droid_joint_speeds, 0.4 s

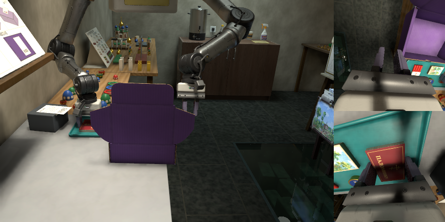R joints -12 26 -15 101 21 -82 35, 306 -300 837, 0 0 -100, -29 -96 0, 70. L joints 62 18 -98 79 48 -58 57, 561 33 959, 33 -11 -94, -32 -95 0, 26. Torso joints 564. Base. Camera 1389 -351 1340, -87 31 -38, 32 95 4

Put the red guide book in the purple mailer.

[0.00, 0.00, 0.00, 0.01, 0.00, 0.00, 0.00, 0.33, 0.00, 0.00, 0.00, 0.00, 0.00, 0.00, 0.00, 0.72, 0.000, 0.000, 0.000, 0.000]
